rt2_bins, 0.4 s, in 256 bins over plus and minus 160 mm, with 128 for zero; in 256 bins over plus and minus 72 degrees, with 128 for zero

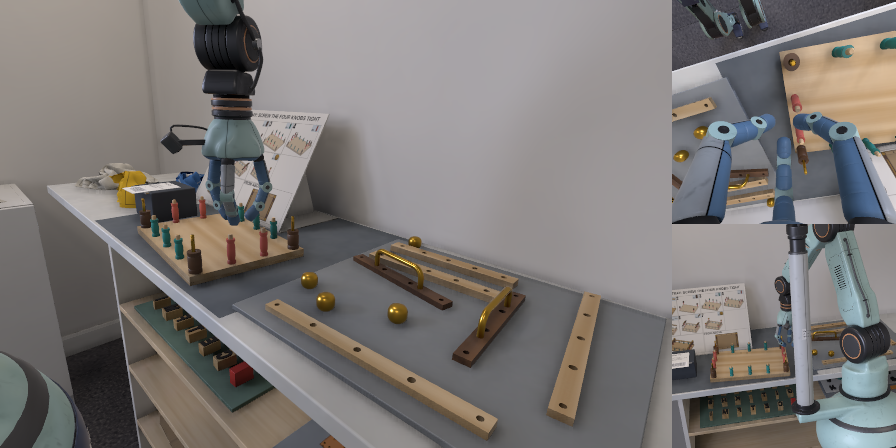R 351 170 112, 0 0 -100, 71 71 1, 25, tips 0 -20 146, 18 10 146, -18 10 147. Base. Camera 33 -362 284, 69 66 -30, 70 -71 3

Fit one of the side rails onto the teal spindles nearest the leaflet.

0 131 104 157 128 128 142 209 128 128 128 128 128 128 128 128 128 128 128 128
